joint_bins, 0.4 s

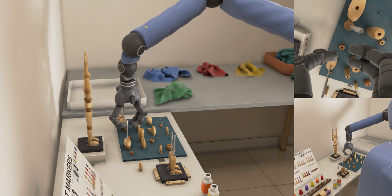R joints 111 22 -127 89 -62 20 -70, 858 -141 63, -1 0 -100, -70 -71 0, 21, tips 0 -22 158, 15 21 160, -15 21 160. Torso joints 565. Camera 471 1027 709, 23 -89 -39, -97 -26 2

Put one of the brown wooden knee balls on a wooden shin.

117 130 133 124 126 120 123 35 128 128 128 128 128 128 128 128 128 128
